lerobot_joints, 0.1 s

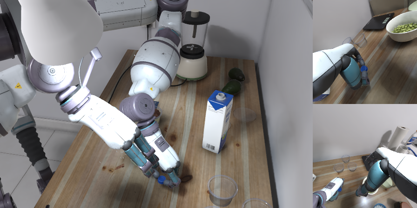R joints 126 17 -81 107 64 -74 91, 666 236 311, -11 37 -92, 98 17 -5, 104, tips 21 -4 153, 30 120 155, 6 120 154. L joints -36 103 44 131 36 -62 89, 596 372 38, 0 0 -100, -96 -29 0, 10, tips 24 -36 133, 26 -78 135, 9 -54 83. Torso joints 367. Camera 1114 0 815, -67 45 -60, 56 83 0
{"right_j1.pos": 125.7, "right_j2.pos": 17.4, "right_j3.pos": -81.0, "right_j4.pos": 107.4, "right_j5.pos": 64.5, "right_j6.pos": -74.3, "right_j7.pos": 91.2, "right_grip.pos": 88, "right_thumb_x.pos": 21.4, "right_thumb_y.pos": -4.4, "right_thumb_z.pos": 153.3, "right_index_x.pos": 29.8, "right_index_y.pos": 120.0, "right_index_z.pos": 154.8, "right_middle_x.pos": 5.9, "right_middle_y.pos": 120.4, "right_middle_z.pos": 154.4, "left_j1.pos": -36.4, "left_j2.pos": 103.2, "left_j3.pos": 43.7, "left_j4.pos": 131.2, "left_j5.pos": 36.3, "left_j6.pos": -62.0, "left_j7.pos": 89.3, "left_grip.pos": 8, "left_thumb_x.pos": 23.6, "left_thumb_y.pos": -35.8, "left_thumb_z.pos": 133.0, "left_index_x.pos": 26.2, "left_index_y.pos": -77.6, "left_index_z.pos": 135.3, "left_middle_x.pos": 8.6, "left_middle_y.pos": -54.0, "left_middle_z.pos": 82.9, "t1.pos": 366.7}

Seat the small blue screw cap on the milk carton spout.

{"right_j1.pos": 125.7, "right_j2.pos": 17.4, "right_j3.pos": -81.0, "right_j4.pos": 107.5, "right_j5.pos": 64.4, "right_j6.pos": -74.3, "right_j7.pos": 91.2, "right_grip.pos": 88, "right_thumb_x.pos": 21.6, "right_thumb_y.pos": -4.5, "right_thumb_z.pos": 153.7, "right_index_x.pos": 29.7, "right_index_y.pos": 120.2, "right_index_z.pos": 155.1, "right_middle_x.pos": 5.9, "right_middle_y.pos": 120.2, "right_middle_z.pos": 154.4, "left_j1.pos": -30.3, "left_j2.pos": 97.6, "left_j3.pos": 44.8, "left_j4.pos": 132.7, "left_j5.pos": 42.3, "left_j6.pos": -66.4, "left_j7.pos": 83.7, "left_grip.pos": 0, "left_thumb_x.pos": 24.4, "left_thumb_y.pos": -43.4, "left_thumb_z.pos": 130.4, "left_index_x.pos": 27.2, "left_index_y.pos": -69.6, "left_index_z.pos": 131.3, "left_middle_x.pos": 8.6, "left_middle_y.pos": -54.1, "left_middle_z.pos": 79.5, "t1.pos": 366.6}
